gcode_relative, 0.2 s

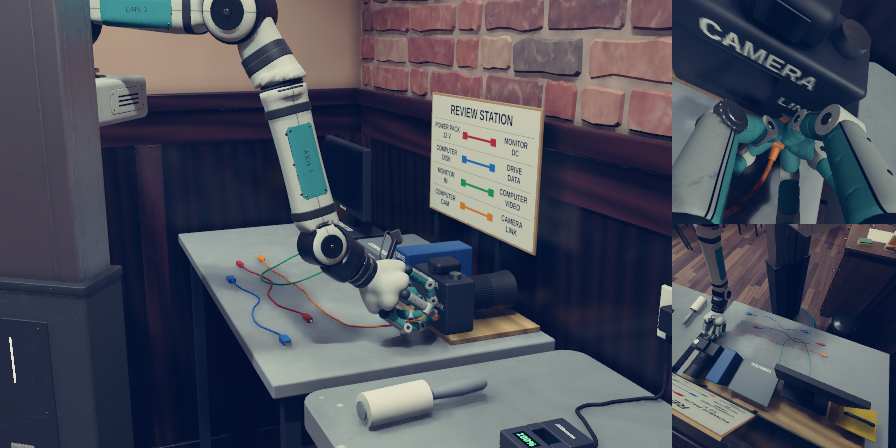R 132 -660 50, 44 -67 -60, -90 -29 -34, 6, tips 0 -10 139, 6 -3 137, 6 8 139, -3 13 141, -11 -10 141. Base. Camera -1182 -823 550, 94 24 -24, 25 -97 -1

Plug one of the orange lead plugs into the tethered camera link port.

G91 G1 X2.1 Y-2.2 Z0.0 A0.0 B0.0 C0.0 S0.0
